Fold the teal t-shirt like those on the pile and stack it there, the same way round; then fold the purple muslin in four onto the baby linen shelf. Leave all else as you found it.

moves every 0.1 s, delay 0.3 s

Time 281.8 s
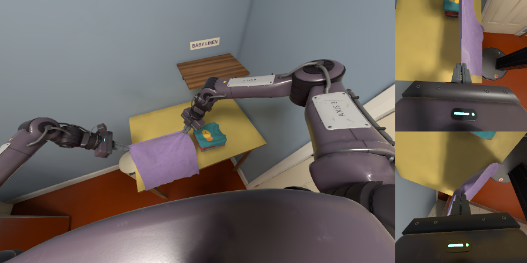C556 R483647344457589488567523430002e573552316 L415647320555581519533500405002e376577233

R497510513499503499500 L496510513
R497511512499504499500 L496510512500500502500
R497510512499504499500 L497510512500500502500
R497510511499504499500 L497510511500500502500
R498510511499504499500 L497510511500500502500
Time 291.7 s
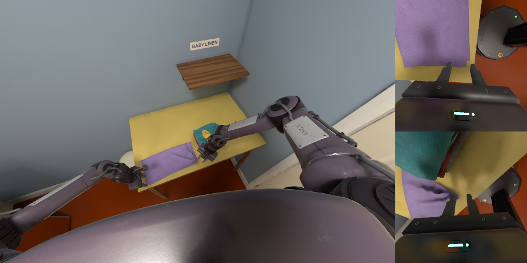C556 R507702327468594491580522444031e570576312 L424704293519598507534500406045e385593232

R502484498498509497504 L498486500498492501500
R502482499498510497500 L497483500498491502500
R502481498497511496504 L497480501499491502500
R502479499497511496500 L496477502499492501500
R501477498498510497503 L495475502498492501500
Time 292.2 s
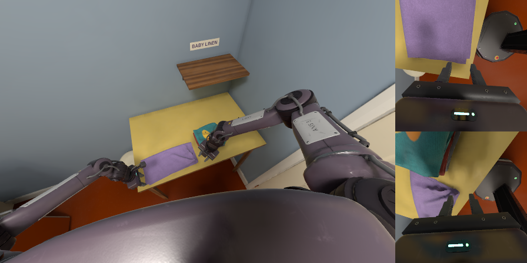C556 R508693326471595493572517432038e575570313 L422697293516599506549497413045e383590230

R502476499498510497500 L495473503498491501500
R502477499498509497500 L495474503498492501500
R501486499499506498500 L498484502499495501500
L500495500
hold
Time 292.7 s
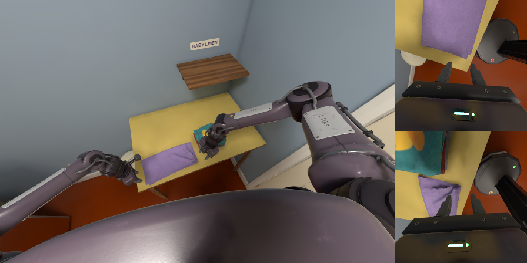C556 R509682326476597494559510420045e578564313 L419685295513599505561496421045e380586229

hold
hold
R499499498500501501500
R493500497500503502500
R485501495499506503500
R476501493499510505500
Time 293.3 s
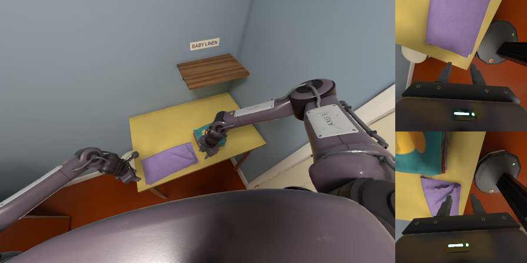C556 R509680326477597494556509417045e579563313 L419682295513599505564496423045e380585230

R468500491499513507500
R461499489498517509500
R454496487496521512500
R450494486494525513500
R446490486492529515500
